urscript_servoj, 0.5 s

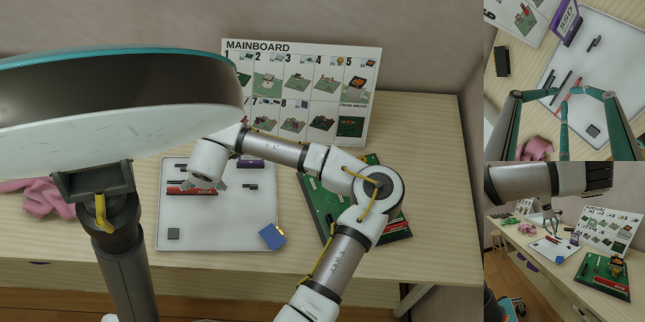R joints 107 28 -101 107 -100 71 70, 542 30 88, 32 14 -94, -93 -17 -34, 27, tips 0 -20 199, 17 10 199, -17 10 200. Torso joints 278. Base. Camera -144 -151 1472, 48 6 -88, 17 -99 3
servoj([1.8637, 0.4883, -1.7614, 1.8620, -1.7402, 1.2327, 1.2265])
rq_move(216)
set_thumb([0.000, -0.020, 0.199])
set_index([0.017, 0.010, 0.199])
set_middle([-0.017, 0.010, 0.200])
set_torso([0.278])
set_base([0.000, 0.000, 0.0000])

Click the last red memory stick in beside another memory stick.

servoj([1.8190, 0.4035, -1.7613, 1.7630, -1.6788, 1.2367, 1.2177])
rq_move(215)
set_index([0.018, 0.010, 0.199])
set_middle([-0.018, 0.010, 0.199])
set_base([0.000, 0.000, 0.0002])
